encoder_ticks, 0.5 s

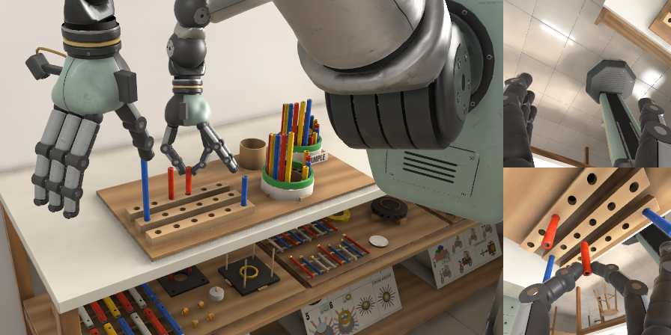R joints 97 24 -113 85 -63 25 -54, 540 -78 127, -19 24 -95, -88 -46 6, 6, tips 0 -13 144, 23 90 139, 0 11 146, -23 92 138. L joints -15 136 27 134 -59 33 -110, 389 292 323, 0 0 -100, 0 -100 0, 126, tips 0 76 145, 23 -74 147, 0 -74 147, -23 -74 147. Torso joints 768. Base. Camera -41 701 633, 43 -78 -46, -86 -51 5
3154,2321,767,3013,1328,2329,1435,6,0,-13,144,23,90,139,0,11,146,-23,92,138,1878,3593,2350,3570,1377,2426,801,126,0,76,145,23,-74,147,0,-74,147,-23,-74,147,768,0,0,2048

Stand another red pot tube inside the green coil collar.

3249,2539,806,3262,1278,2310,1594,0,0,-5,140,23,81,144,0,-2,140,-23,89,140,1877,3594,2350,3570,1377,2426,801,126,0,76,145,23,-74,147,0,-74,147,-23,-74,147,768,0,0,2048
